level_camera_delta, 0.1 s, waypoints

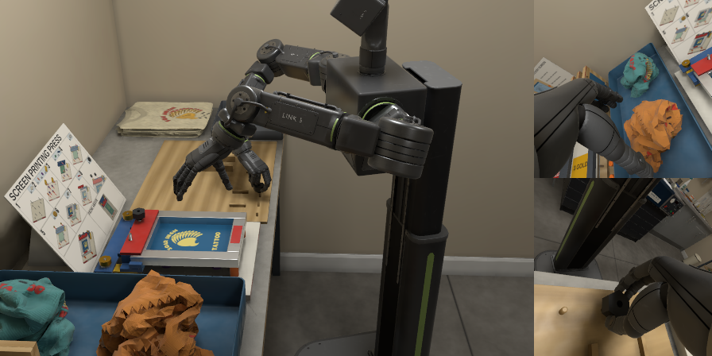R -42 913 1605, 0 100 0, 77 0 -64, 28, tips 12 18 104, 20 59 105, 5 58 105, -8 33 49, -18 34 44. L -138 602 1049, 0 100 0, 98 0 19, 81, tips 13 10 103, 18 -89 104, 3 -90 105, -11 -90 102, -24 -88 86. Base. Camera 962, -1 48 88, 100 2 0

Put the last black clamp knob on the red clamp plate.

R484463483500501500486t501511498i499493498m500495498r500500500l500501498 L500500500500500500500 B500500500
